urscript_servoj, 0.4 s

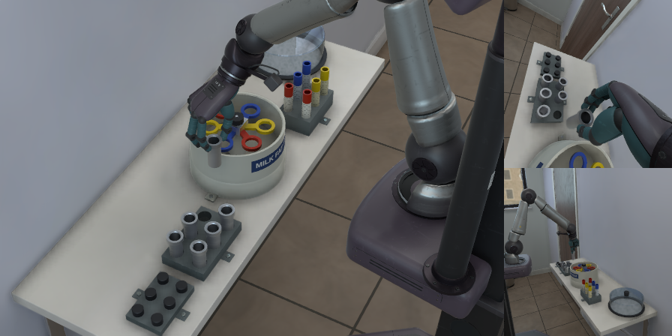R joints -2 23 -1 108 -129 -47 75, 483 125 218, 0 0 -100, 33 94 0, 27, tips 15 24 124, 24 65 125, 7 66 125, -10 41 57, -22 41 51. Torso joints 716. Base. Camera -320 1060 1365, 43 -56 -71, -80 -60 0
servoj([-0.0418, 0.3930, -0.0142, 1.8927, -2.2501, -0.8148, 1.3177])
rq_move(184)
set_thumb([0.015, 0.024, 0.124])
set_index([0.024, 0.065, 0.125])
set_middle([0.007, 0.066, 0.125])
set_ring([-0.010, 0.041, 0.057])
set_little([-0.022, 0.041, 0.051])
set_torso([0.716])
set_base([0.000, 0.000, 0.0000])

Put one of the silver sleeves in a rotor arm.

servoj([0.1977, 0.4556, -0.0679, 1.7538, -2.3853, -1.1387, 1.0676])
rq_move(223)
set_thumb([0.016, 0.041, 0.120])
set_index([0.023, 0.057, 0.123])
set_middle([0.006, 0.058, 0.122])
set_ring([-0.010, 0.043, 0.056])
set_little([-0.021, 0.041, 0.051])
